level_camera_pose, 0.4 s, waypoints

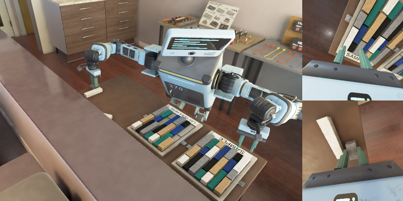R -334 803 1299, 0 100 0, -65 0 76, 27. L 449 701 681, -1 100 0, -87 -1 49, 40. Base. Camera 842, 3 58 82, 100 -6 0
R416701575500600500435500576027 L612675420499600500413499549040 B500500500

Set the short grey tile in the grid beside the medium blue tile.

R426687566500600500435500576019
